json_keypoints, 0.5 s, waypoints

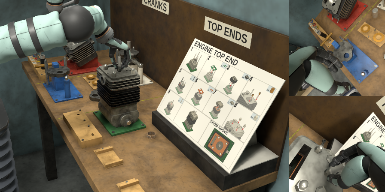R 579 -73 1013, -1 1 -100, 97 -25 -1, 9, tips 11 27 104, 20 49 105, 6 47 104. L 454 229 1047, -1 -42 -91, 0 -91 42, 32, tips 13 -16 105, 20 -61 105, 5 -62 105. Base. Camera 96 -1165 1477, 42 79 -44, 89 -46 2
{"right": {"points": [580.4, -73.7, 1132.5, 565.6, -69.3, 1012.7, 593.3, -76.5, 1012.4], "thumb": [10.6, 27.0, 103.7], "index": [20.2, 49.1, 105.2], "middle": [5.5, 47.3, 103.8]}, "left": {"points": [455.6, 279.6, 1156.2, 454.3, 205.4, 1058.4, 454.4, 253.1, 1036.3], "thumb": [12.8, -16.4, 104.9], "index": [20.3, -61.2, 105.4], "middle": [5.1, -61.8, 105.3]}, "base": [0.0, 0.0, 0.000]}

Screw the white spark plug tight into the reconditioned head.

{"right": {"points": [582.0, -69.7, 1133.2, 574.4, -63.3, 1013.2, 589.0, -77.0, 1013.2], "thumb": [11.0, 28.5, 103.8], "index": [20.0, 48.4, 105.0], "middle": [5.5, 47.0, 103.5]}, "left": {"points": [456.7, 281.9, 1155.3, 455.3, 207.6, 1057.5, 455.4, 255.2, 1035.4], "thumb": [12.4, -16.1, 104.9], "index": [20.5, -61.4, 105.8], "middle": [5.0, -62.1, 105.2]}}
